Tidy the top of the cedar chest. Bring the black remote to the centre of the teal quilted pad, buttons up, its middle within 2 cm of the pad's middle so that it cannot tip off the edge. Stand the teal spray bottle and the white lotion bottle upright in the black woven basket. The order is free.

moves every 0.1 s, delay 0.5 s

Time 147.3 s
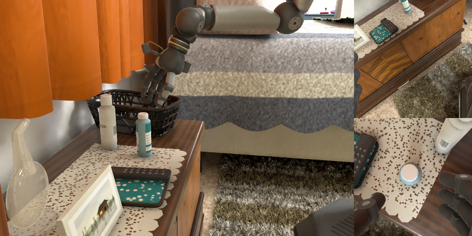C518 R483560485458589485465500594067t500456645i523541646m500541646r477541646e587509528 L599540405429555544567535565126t500576645i523426647m500426647r477426647e726499377

hold
R501502499
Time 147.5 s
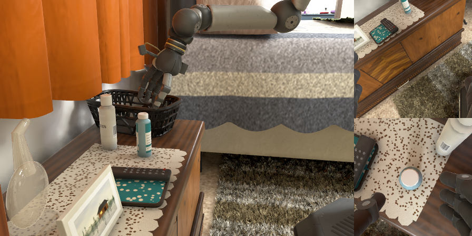C518 R483560484458589484465500594068t500456645i523541646m500541646r477541646e587508528 L600540405429554544567535565126t500576645i523426647m500426647r477426647e726499377

hold
hold
R500503500i500499500m500499500r500499500
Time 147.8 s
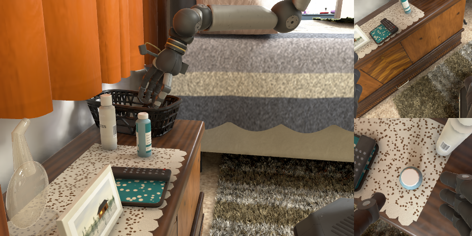C518 R483560484458589484465500594068t500456645i523541646m500541646r477541646e587508528 L600540405429554544567535565126t500576645i523426647m500426647r477426647e726499377

R497513498t500504500i500496500m500496500r500496500
R492524495t500505500i500495500m500495500r500495500
R489532493t500505500i500495500m500495500r500495500
